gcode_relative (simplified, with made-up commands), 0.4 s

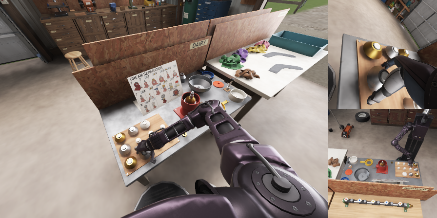R 360 15 21, -5 -8 -100, 49 86 -9, 81, tips 13 -8 104, 20 86 105, 5 87 105, -8 34 55, -18 33 50. Base. Head -18 50. Camera 124 -26 680, 61 -20 -77, -31 -95 0

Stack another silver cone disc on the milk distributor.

G91 G1 X0.0 Y0.2 Z-5.7
